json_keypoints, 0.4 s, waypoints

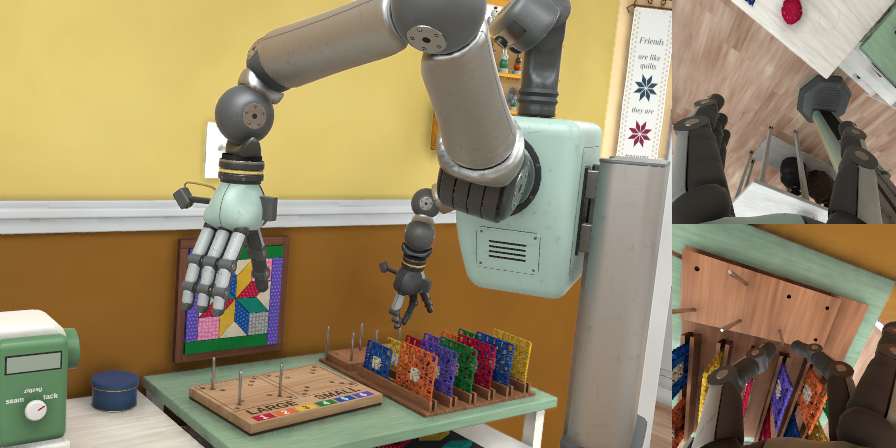R 436 -548 116, 16 -13 -98, -19 -98 10, 16, tips 0 -18 145, 23 103 129, 0 16 146, -23 103 129. L 341 444 383, 0 0 -100, 0 -100 0, 126, tips 0 76 145, 23 -74 147, 0 -74 147, -23 -74 147. Base. Camera -208 1371 635, 40 -91 -14, -91 -41 8
{"right": {"points": [416.7, -532.2, 233.0, 439.0, -530.8, 113.7, 432.2, -566.0, 117.5], "thumb": [0.0, -18.2, 144.7], "index": [23.0, 102.7, 128.9], "middle": [0.0, 15.6, 146.3], "ring": [-23.0, 102.7, 129.0]}, "left": {"points": [340.8, 443.6, 503.3, 340.7, 370.5, 383.3, 340.7, 516.6, 383.2], "thumb": [0.0, 75.7, 144.9], "index": [23.0, -74.1, 146.5], "middle": [0.0, -74.1, 146.5], "ring": [-23.0, -74.1, 146.5]}, "base": [0.0, 0.0, 0.000]}

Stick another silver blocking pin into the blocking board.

{"right": {"points": [417.8, -532.4, 212.1, 439.4, -535.7, 93.4, 434.4, -561.6, 96.1], "thumb": [0.0, -13.6, 144.6], "index": [23.0, 102.8, 129.8], "middle": [0.0, 10.5, 147.0], "ring": [-23.0, 102.4, 129.4]}, "left": {"points": [340.6, 443.6, 503.0, 340.6, 370.4, 383.1, 340.6, 516.5, 382.9]}}
